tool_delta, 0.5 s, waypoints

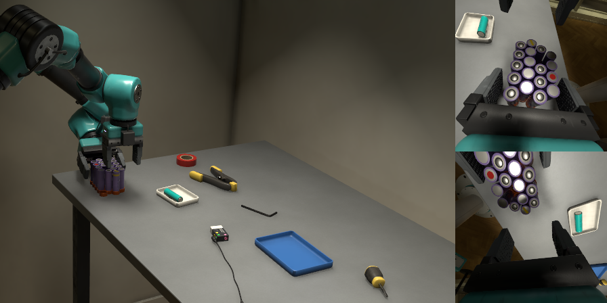R -227 710 1759, 0 100 -1, 89 0 46, 70. L -287 776 1842, 42 43 -80, -88 -1 -47, 94. Camera 820, 3 35 93, 100 -7 0

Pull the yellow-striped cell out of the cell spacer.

R500500500 L488500519500500500500
